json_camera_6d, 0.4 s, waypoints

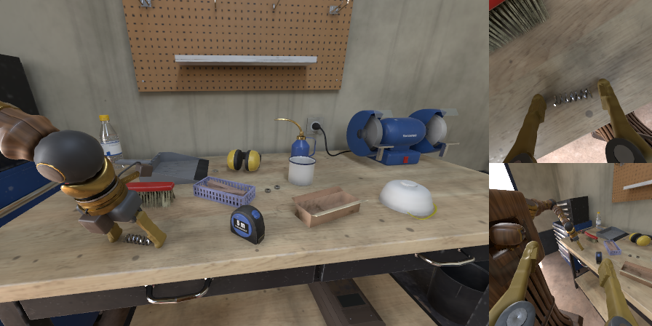R 268 -38 87, -93 -4 35, 35 9 93, 100. L -222 150 406, 7 76 65, 99 5 -16, 88. Camera 293, -1 -94 -34
{"right": {"position": [0.268, -0.038, 0.087], "rotation": [0.074, -0.995, 0.070, 0.348, 0.092, 0.933], "gripper": 0.100}, "left": {"position": [-0.222, 0.150, 0.406], "rotation": [0.151, -0.648, 0.747, 0.986, 0.045, -0.160], "gripper": 0.088}}

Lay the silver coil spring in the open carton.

{"right": {"position": [0.268, -0.038, 0.088], "rotation": [0.074, -0.995, 0.070, 0.349, 0.092, 0.933], "gripper": 0.100}, "left": {"position": [-0.222, 0.150, 0.407], "rotation": [0.150, -0.648, 0.747, 0.986, 0.044, -0.160], "gripper": 0.056}}
